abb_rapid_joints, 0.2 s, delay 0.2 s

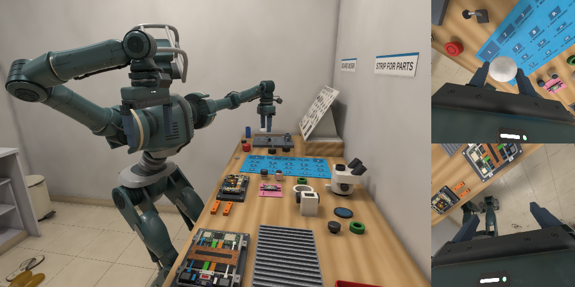R joints -2 125 29 106 -49 100 -150, 337 -343 332, 0 0 -100, 0 -100 0, 110. L joints 112 92 -92 118 -81 108 -104, 317 427 178, -1 0 -100, 75 -66 -1, 57. Torso joints 265. Base. Camera 808 -750 484, -54 79 -29, 83 55 -5
T_ROB_R: MoveAbsJ [-2.5,125.0,28.5,106.4,-48.6,100.1,-149.9], vmax, fine, tool0;
T_ROB_R: g_MoveTo 110.0;
T_ROB_L: MoveAbsJ [112.1,92.4,-92.4,118.1,-80.7,108.3,-104.0], vmax, fine, tool0;
T_ROB_L: g_MoveTo 57.3;
Set_torso [264.8];
Set_base [0.0,0.0,0.0];

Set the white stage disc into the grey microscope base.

T_ROB_R: MoveAbsJ [-2.5,125.1,28.5,106.4,-48.6,100.1,-149.9], vmax, fine, tool0;
T_ROB_L: MoveAbsJ [115.6,102.8,-92.5,109.0,-87.4,113.9,-119.5], vmax, fine, tool0;
T_ROB_L: g_MoveTo 47.3;
Set_base [-0.3,0.1,0.0];
